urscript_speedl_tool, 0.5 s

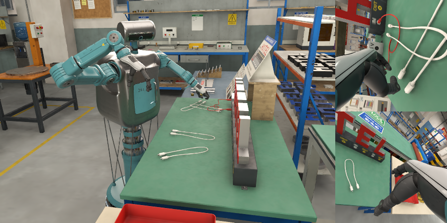R -135 304 1148, 0 100 0, 81 0 -59, 96, tips 15 -12 123, 21 106 124, 4 106 125. L 268 640 1978, 36 86 37, -72 0 70, 11, tips 17 -29 106, 18 -65 108, 6 -44 74. Base. Camera 675, -1 35 94, 100 3 0

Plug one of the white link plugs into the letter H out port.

speedl(in_tool([0.000, 0.000, 0.000, 0.00, 0.00, 0.00]), a=5) # right
rq_move(0) # right
set_thumb([0.000, 0.000, 0.000]) # right
set_index([0.000, 0.000, 0.000]) # right
set_middle([0.000, 0.000, 0.000]) # right
speedl(in_tool([0.029, -0.016, 0.047, 0.01, -0.01, -0.01]), a=5) # left
rq_move(225) # left
set_thumb([0.000, 0.000, 0.000]) # left
set_index([0.000, 0.000, 0.000]) # left
set_middle([0.000, 0.000, 0.000]) # left
set_base([0.000, 0.000, 0.000])
